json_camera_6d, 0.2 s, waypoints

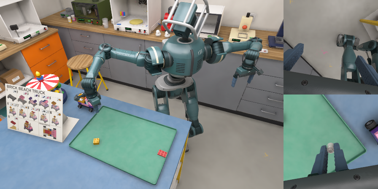R -284 97 1127, 5 76 65, -59 -50 63, 14. L 658 -75 1194, 6 75 65, -96 21 -16, 110. Base. Camera 906, -5 -75 -66
{"right": {"position": [-0.284, 0.097, 1.127], "rotation": [-0.803, 0.416, -0.426, -0.594, -0.504, 0.627], "gripper": 0.014}, "left": {"position": [0.658, -0.075, 1.194], "rotation": [0.261, 0.621, -0.739, -0.964, 0.213, -0.162], "gripper": 0.110}, "base": [0.000, 0.000, 0.000]}

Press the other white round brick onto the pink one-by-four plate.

{"right": {"position": [-0.343, 0.026, 1.168], "rotation": [-0.912, 0.306, -0.274, -0.407, -0.587, 0.700], "gripper": 0.000}, "left": {"position": [0.658, -0.075, 1.194], "rotation": [0.262, 0.623, -0.736, -0.964, 0.208, -0.168], "gripper": 0.110}, "base": [0.000, 0.000, 0.000]}
